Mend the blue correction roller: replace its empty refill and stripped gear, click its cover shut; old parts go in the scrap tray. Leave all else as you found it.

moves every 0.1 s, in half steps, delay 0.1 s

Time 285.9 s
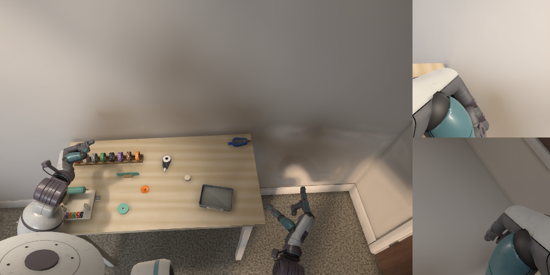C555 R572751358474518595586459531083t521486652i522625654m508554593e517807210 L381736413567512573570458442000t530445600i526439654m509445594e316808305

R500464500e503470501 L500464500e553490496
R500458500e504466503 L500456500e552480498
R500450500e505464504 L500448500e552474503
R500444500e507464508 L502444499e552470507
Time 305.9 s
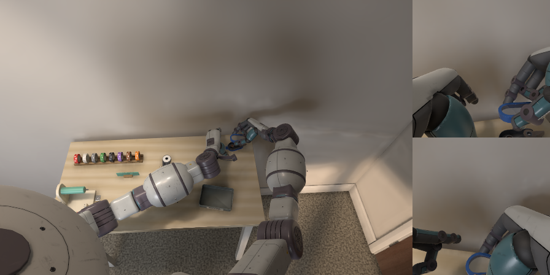C555 R530771445429570493490500599018t524529653i522587655m508546585e553721313 L515775440534584541525534409079t522509653i521374654m509445593e401744337

hold
L500500500499500498500t500497501i500502501
L500500500497502495500t500492502i500506502
L498498501492504491500t500489501i500509501
L498498501487508482500t500489500i500510501
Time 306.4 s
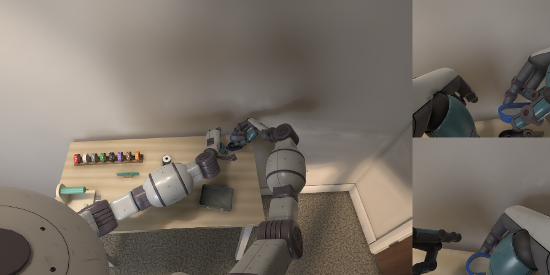C555 R530772445429570492490500599018t524529653i522587655m508546585e553721313 L515775440536584540525533409079t522509653i522374654m509445593e401744337

R501500497 L497496504482512476500t500490500i500510500
R506504485 L494496506480514472500t499491500i499509500
R512506468 L497494506481514470500t499490500i499510500e457492513
R521512444500498500500 L497496504481514470500t500490500i500510500
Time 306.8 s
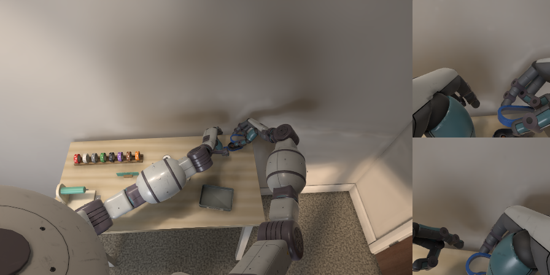C555 R531772444429570492489500599018t524529653i522587655m508546585e554722312 L516774440552581527522518404059t522496654i522388655m509445593e395744338

R529514426 L497496504483514473500t500490500i500510500
R535518411500496500500 L497496502486510480500t500491500i500510500
R535518407 L498498501490506487500t500492500i500504500
R533516415499496503500 L500498500t500498500i500504500
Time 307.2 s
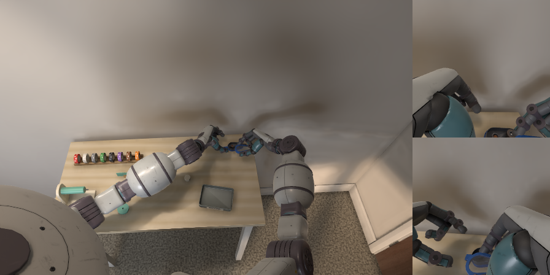C555 R536775429429570492488500599018t524529653i522587655m508546585e560728297 L516773440568572512516502401040t521484654i521401655m509445593e388743340

R528516427499496503500 Lt500498500i500503500
R519514448 Lt500498499i500506499m500500499
R513512465 Lt501483497i502518497m500500496
R505506484 Lt500499500i500500499m499500500
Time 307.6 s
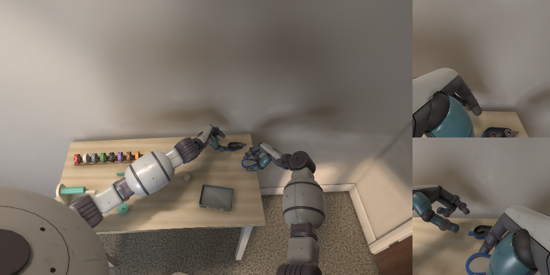C555 R543778413429570491487500599018t524529653i522587655m508546585e565732282 L516773440570571510514500401034t521480653i521406655m509445593e387742341

R503502494 Li499495501m500500501
hold
hold
hold
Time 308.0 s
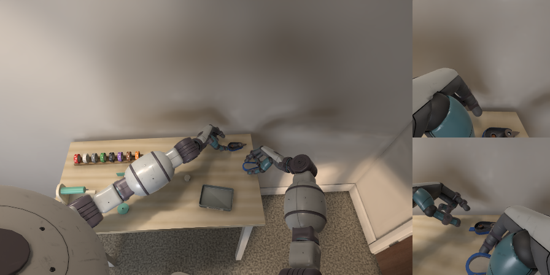C555 R543779411429570490486500599018t524529653i522587655m508546585e566732280 L516773440570571510514500401032t521478653i521406655m509445593e387742341

hold
L501498502
L501496502
R501498502
L500498500
hold
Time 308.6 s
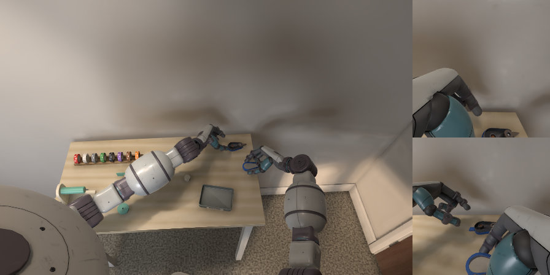C555 R543779411429570490486500599018t524529653i522587655m508546585e566732281 L516772440570571510514500401032t521478653i521406655m509445593e388742341

hold
L515508503
L534520508500498500500
L552532510
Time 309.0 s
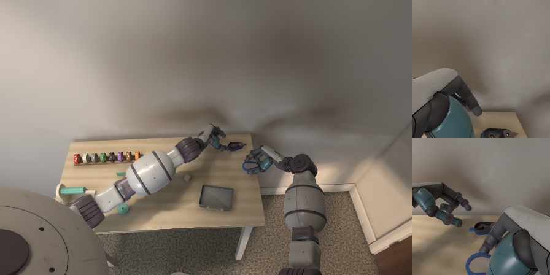C555 R543778411429570490486500599018t524529653i522587655m508546585e566732281 L518773440570571510515500401032t521478653i521406655m509445593e389742341

L559538511500496500500
R500500500 L543538508e551500497
L521534504e528500496
L504528503e510502494
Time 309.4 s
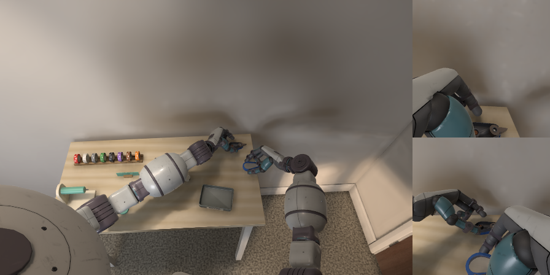C555 R543779411429570490486500599018t524529653i522587655m508546585e566732281 L528781442569571511516500401032t521478653i521406655m509445593e401742341

L500518500e506504494
Le501502497
hold
hold
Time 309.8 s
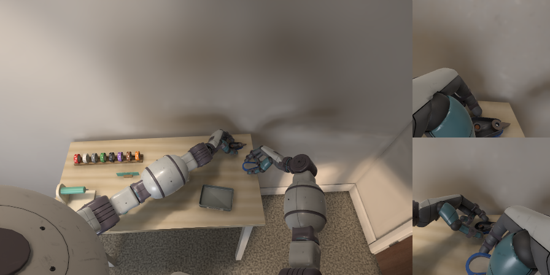C555 R543779411429570490486500599018t524529653i522587655m508546585e566732281 L528785442570571511517500401032t521478653i521406655m509445593e403743340

hold
hold
L500500500
Lt500495500i500505500
Lt500493500i501506500
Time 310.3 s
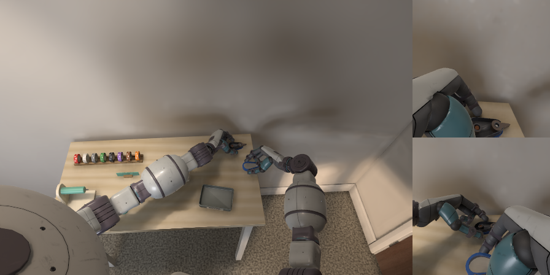C555 R543779411429570490486500599018t524529653i522587655m508546585e566732281 L528785442570571512517500401032t521478653i521406655m509445593e403742340

Li501507500
Lt500495500i501506500
Lt500496500i501506500
Lt500496500i501506500
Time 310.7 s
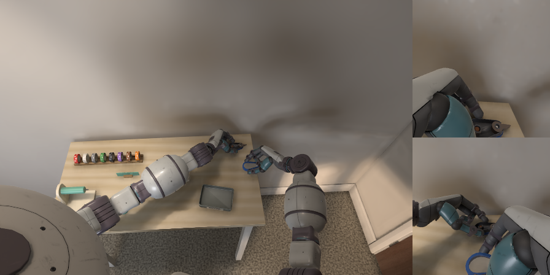C555 R543779411429570490486500599018t524529653i522587655m508546585e566732281 L528785442570571512517500401022t521471653i522413655m509445593e403742340

Lt500499499i500503499
Lt500495499i500505499m500500497
Lm500501496
Lt501493499i501506499
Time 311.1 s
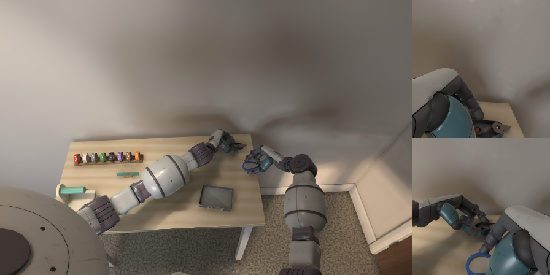C555 R543779411429570490486500599018t524529653i522587655m508546585e566732281 L528785442570571512517500401020t521471653i523416655m509445592e403742340

Lm500500496
Li501507499m500500496
Lm500500496
Lm500500496
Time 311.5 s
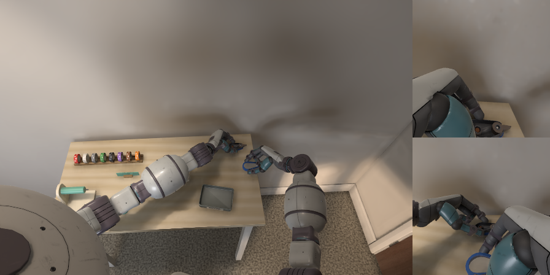C555 R543779411429570490486500599018t524529653i522587655m508546585e566732281 L528785442570571512517500401018t521470653i523416655m509446587e403742340

Lt501493499m500500496
Lm500499497
hold
hold
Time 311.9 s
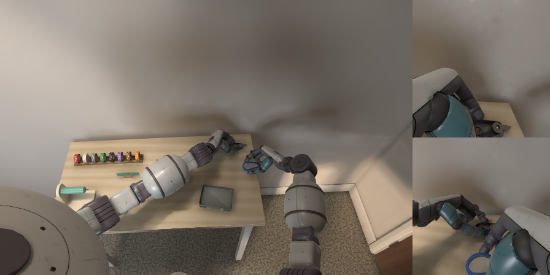C555 R543779411429570490486500599018t524529653i522587655m508546585e566732281 L528785442570571512517500401019t522470653i523416655m509445581e403742340

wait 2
L500488500
L500474500
L498452497500504500500
L493436488500510500500e464488522
